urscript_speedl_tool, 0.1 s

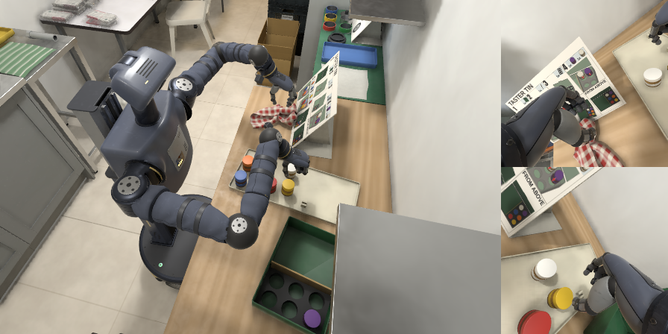R 168 876 618, 3 99 -14, 98 0 21, 32, tips 15 14 124, 15 80 125, 6 43 74, -10 41 66, -21 39 59. L 128 797 915, 0 100 0, -99 0 16, 40, tips 15 -19 124, 21 -74 125, 4 -75 125, -12 -75 122, -28 -77 109. Base. Camera 1002, 0 81 59, 100 0 0

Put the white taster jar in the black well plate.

speedl(in_tool([0.201, 0.034, 0.019, 0.00, 0.00, 0.00]), a=5) # right
rq_move(168) # right
set_thumb([0.000, 0.000, 0.000]) # right
set_index([0.000, 0.000, 0.000]) # right
set_middle([0.000, 0.000, 0.000]) # right
set_ring([0.000, 0.000, 0.000]) # right
set_little([0.000, 0.000, 0.000]) # right
speedl(in_tool([0.000, 0.000, 0.000, 0.00, 0.00, 0.00]), a=5) # left
rq_move(148) # left
set_thumb([0.000, 0.000, 0.000]) # left
set_index([0.000, 0.000, 0.000]) # left
set_middle([0.000, 0.000, 0.000]) # left
set_ring([0.000, 0.000, 0.000]) # left
set_little([0.000, 0.000, 0.000]) # left
set_base([0.000, 0.000, 0.00])
